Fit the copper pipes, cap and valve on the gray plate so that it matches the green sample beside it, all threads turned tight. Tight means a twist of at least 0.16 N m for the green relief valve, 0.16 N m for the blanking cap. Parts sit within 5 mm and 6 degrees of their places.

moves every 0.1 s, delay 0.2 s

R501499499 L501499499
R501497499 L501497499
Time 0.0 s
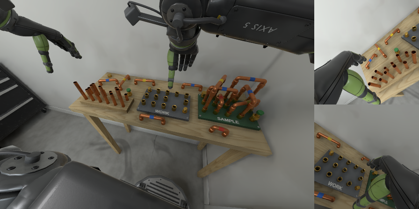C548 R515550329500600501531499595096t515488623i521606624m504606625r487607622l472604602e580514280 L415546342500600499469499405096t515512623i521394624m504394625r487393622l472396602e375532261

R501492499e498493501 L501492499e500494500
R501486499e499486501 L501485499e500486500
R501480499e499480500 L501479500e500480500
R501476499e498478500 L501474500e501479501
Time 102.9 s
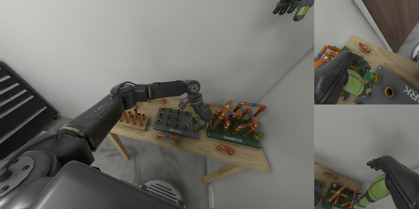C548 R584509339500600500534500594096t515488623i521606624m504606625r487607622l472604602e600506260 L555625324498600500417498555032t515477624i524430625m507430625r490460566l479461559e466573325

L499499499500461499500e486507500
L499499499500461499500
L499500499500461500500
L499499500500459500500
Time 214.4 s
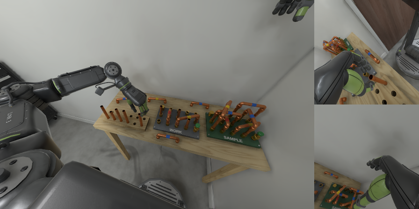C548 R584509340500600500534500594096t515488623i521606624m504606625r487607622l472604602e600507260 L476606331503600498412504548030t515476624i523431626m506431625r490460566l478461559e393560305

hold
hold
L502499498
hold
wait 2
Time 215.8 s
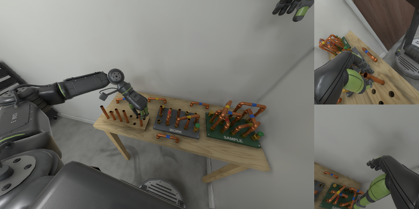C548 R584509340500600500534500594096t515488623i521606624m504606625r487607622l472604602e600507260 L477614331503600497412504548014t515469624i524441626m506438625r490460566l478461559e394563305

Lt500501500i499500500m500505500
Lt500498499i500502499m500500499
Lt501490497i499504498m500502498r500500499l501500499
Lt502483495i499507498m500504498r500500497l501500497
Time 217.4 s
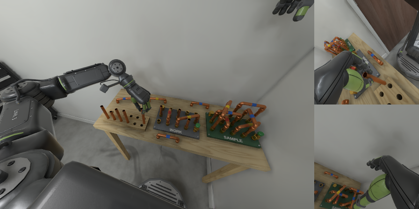C548 R584509340500600500534500594096t515488623i521606624m504606625r487607622l472604602e600506260 L485602333503600497412504548007t515466624i524444625m506442625r490459557l479459552e400559311

L540498507t502484494m500507496r499498499
L528503504i498510496
L516506502t501486496i499508497m500506497
L506504500t501488496m500505498
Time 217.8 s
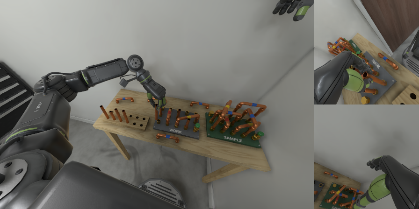C548 R584509339500600500534500594096t515488623i521606624m504606625r487607622l472604602e600506260 L500602337503600497413504549007t515465624i524444626m506443625r490457556l478458551e411560319

L501501500t501489497i499507498
hold
L500499499
hold
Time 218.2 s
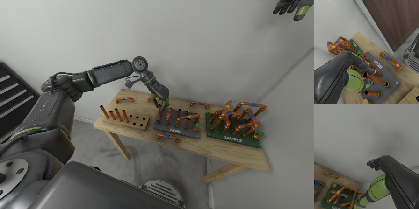C548 R584509339500600500534500594096t515488623i521606624m504606625r487607622l472604602e600506260 L503604338503600497413504548007t515466624i524445626m506442625r490457556l478458551e415561321

L498499498
L496501498500501500500
L497503499
L499504499
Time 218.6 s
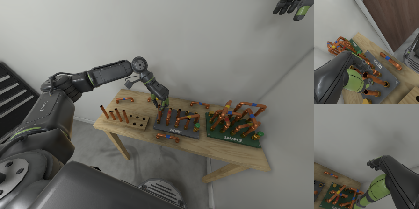C548 R584509339500600500534500594096t515488623i521606624m504606625r487607622l472604602e600506260 L502604337503600497413504549007t514466624i524445626m506442625r490457556l478458551e414561320

L500504499t502488496
L500504499
L500504499
L500505499
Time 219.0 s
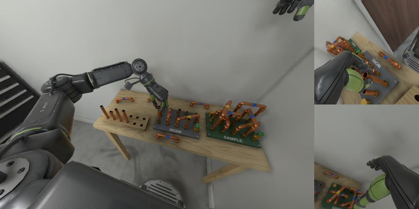C548 R584509339500600500534500594096t515488623i521606624m504606625r487607622l472604602e600506260 L502606337503600497413504549007t515466624i525445626m506442625r490457556l478458551e414562320

L500505499
L500504498
L500504498
L500504499
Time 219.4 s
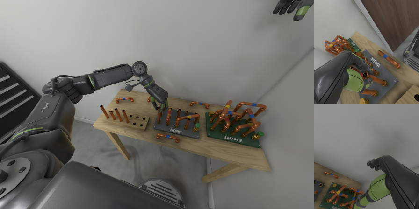C548 R584509339500600500534500594096t515488623i521606624m504606625r487607622l472604602e600506260 L502608338503600497413504549007t515466624i525445626m506442625r490457556l478458551e415563320

L500504499
L500504499
L500502499
Lt503488497i498507497
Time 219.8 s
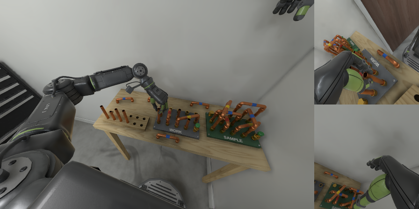C548 R584509339500600500534500594096t515488623i521606624m504606625r487607622l472604602e600506260 L502611337503600497413504549007t515466624i525445626m506442625r490457556l478458551e414564320

hold
hold
Lt501494498i499503499m500502499
Lt499500500i500501500m500501500
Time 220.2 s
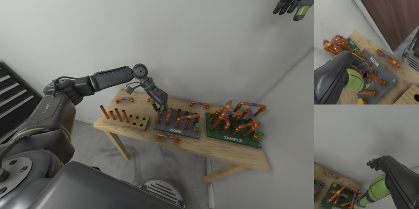C548 R584509339500600500534500594096t515488623i521606624m504606625r487607622l472604602e600506260 L502611338503600497413504549009t515467624i525444626m506442625r490457556l478458551e415565320

Lt500502500i500498500m500498500
L500498499t500504500i500496500m500496500
L500489499t500510500i501486500m500489500r500501502l500501501e500493501
L498478499i499486500m500489500r501504503l500500503e499488501
L492476498500501500500t500505500i499491500m500493500r500501505l500501503
L484480498500502500500i499498500m500498500r500501503l501502506
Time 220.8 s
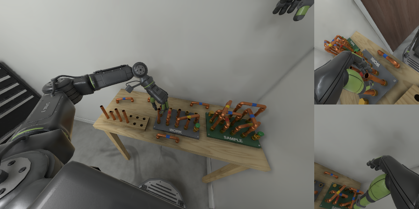C548 R584509339500600500534500594096t515488623i521606624m504606625r487607622l472604602e600506260 L502608338503600497413504549024t515474625i525435626m507434625r490458557l478459552e414564320

L470486499500504500500r500499505
L458490499500506500500t500499500
L451496498500508500500r500499503l500500502
L450499498500508500500r500500502
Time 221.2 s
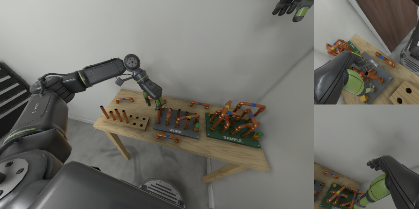C548 R584509339500600500534500594096t515488623i521606624m504606625r487607622l472604602e600507260 L492601338503600497415504553031t515476625i524430626m507430625r490459563l479461558e409560318

L450501498499507500500e475495481
L451503498500507500500r500501501
L456506498500507501500r500501501
L462509498500506501500
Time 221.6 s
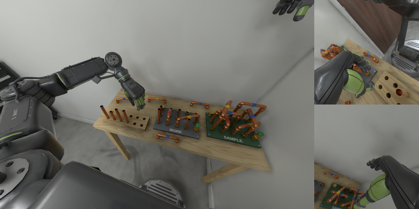C548 R584509339500600500534500594096t515488623i521606624m504606625r487607622l472604602e600506260 L467601337504600497423505563030t515476625i524430626m507430625r490459565l478461559e395558306

L474511498500504501500
L486510499500503501500
L494506499
hold
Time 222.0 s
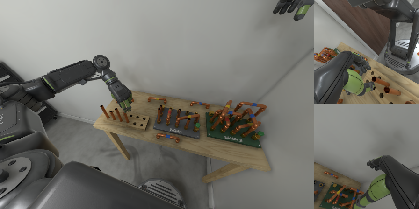C548 R584508340500600500534500594096t515488623i521606624m504606625r487607622l472604602e600506260 L456605337503600497427505568030t515476625i524430626m507430625r490460566l478461559e391559302

hold
hold
L502508499t500494500i500506500m500505500
L502516499
L502516498t500494500i500507500m500505500
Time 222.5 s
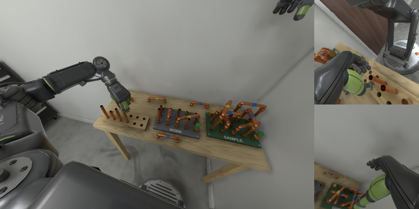C548 R584509340500600500534500594096t515488623i521606624m504606625r487607622l472604602e600506260 L454606337502600496428504569030t515476625i524430626m507430625r490460566l478461559e390559301

L501511498t500495500i500507500m500505500
L501505498501500500500t500495500i500507500m500505500
Lt500495499i500507499m500505500
Lt500495499i500507499m500505500
